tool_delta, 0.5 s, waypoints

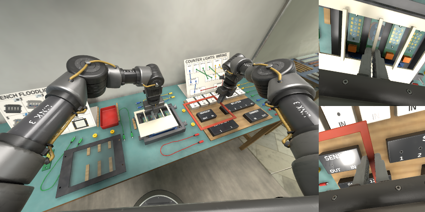R 412 559 556, 0 100 0, 94 0 35, 13. L -32 561 435, 0 100 0, 94 0 34, 5. Base. Camera 1532, 0 74 67, 100 0 0

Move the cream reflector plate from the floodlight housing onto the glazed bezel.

R500498499500500500487 L454313497500499500495 B500500500
